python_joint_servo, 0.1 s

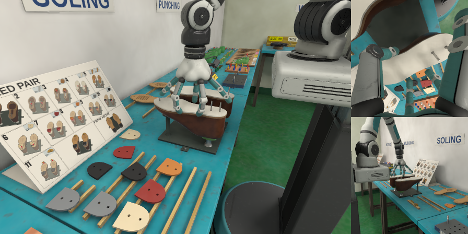R joints -37 17 128 0 34 -61, 386 247 952, 1 1 -100, -15 99 0, 84, tips 0 -50 146, 113 -36 129, 29 40 147, -29 41 147, -112 -36 130. Torso joints 719. Base. Camera 208 773 1209, 36 -80 -48, -91 -40 -1
arm.servo_j([-0.648, 0.289, 2.239, -0.007, 0.596, -1.067])
arm.gripper.move(0.084)
arm.move_thumb(0.000, -0.050, 0.146)
arm.move_index(0.113, -0.036, 0.129)
arm.move_middle(0.029, 0.040, 0.147)
arm.move_ring(-0.029, 0.041, 0.147)
arm.move_little(-0.112, -0.036, 0.130)
torso.move(0.719)
base.move(0.000, 0.000, 0.000)

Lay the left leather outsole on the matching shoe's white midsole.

arm.servo_j([-0.620, 0.238, 2.234, -0.005, 0.654, -1.097])
arm.gripper.move(0.096)
arm.move_thumb(0.000, -0.057, 0.146)
arm.move_index(0.112, -0.036, 0.129)
arm.move_middle(0.033, 0.045, 0.147)
arm.move_ring(-0.033, 0.046, 0.147)
arm.move_little(-0.112, -0.037, 0.130)
